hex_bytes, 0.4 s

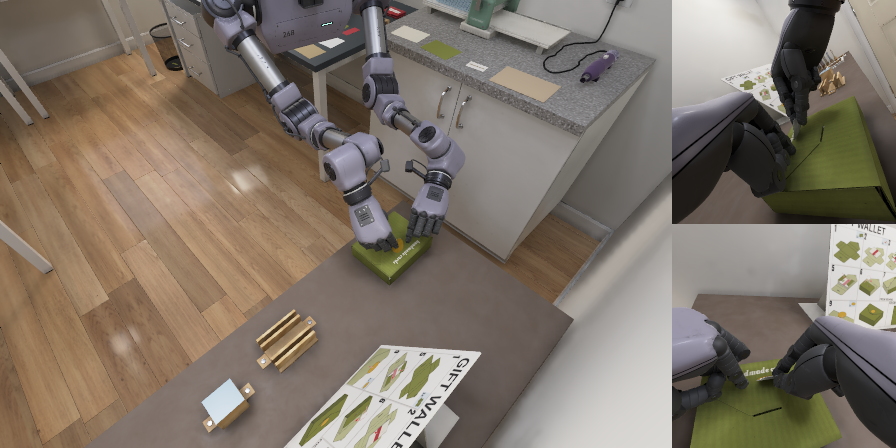R 119 701 499, 43 90 2, 17 -6 -98, 0, tips 14 41 124, 21 49 125, 5 45 62, -12 43 56, -28 40 51. L 168 717 527, -24 85 -47, 31 53 79, 0, tips 21 -44 80, 20 -47 125, 5 -44 75, -11 -40 66, -27 -37 60. Base. Camera 765, -1 78 63, 100 2 0

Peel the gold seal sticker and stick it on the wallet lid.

85C8367B8800800800FFF8008008008017F17F8800800800800800800800800800800800800800800800FFF800800800800800800800800800800800800800800800800800800
